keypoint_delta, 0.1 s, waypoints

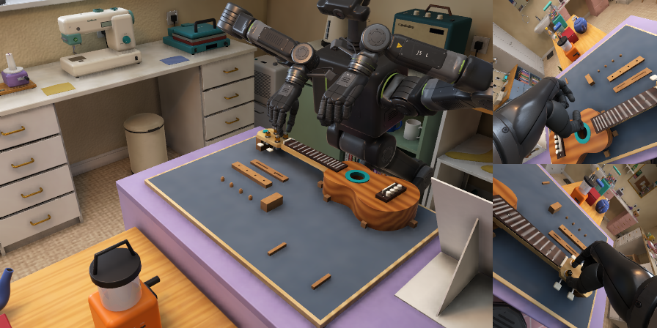R 110 588 1193, -1 100 0, -67 0 -74, 11, tips 15 29 125, 15 66 126, 7 44 74, -10 40 66, -21 39 60. L 214 483 1007, -1 100 0, 77 0 64, 10, tips 17 -29 106, 17 -65 108, 6 -43 74, -10 -40 66, -21 -39 59. Base. Camera 686, 0 51 86, 100 1 0

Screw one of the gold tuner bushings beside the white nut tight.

R500507500493499505509499495t500500500i500500500m500500500r500500499l499500499 L500500501505501501498501496t500500500i500500500m500500500r500500500l500500500 B500500500
